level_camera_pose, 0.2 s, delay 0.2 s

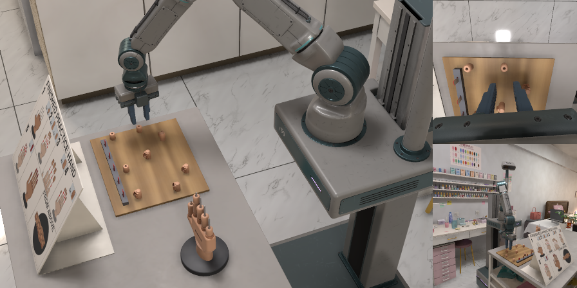R -234 1386 1481, 0 100 -1, 90 0 43, 29. Base. Camera 1470, -1 71 70, 100 1 0
R441846620500600499590500543029 B500500500

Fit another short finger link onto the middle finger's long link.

R439849625499600500590501543029
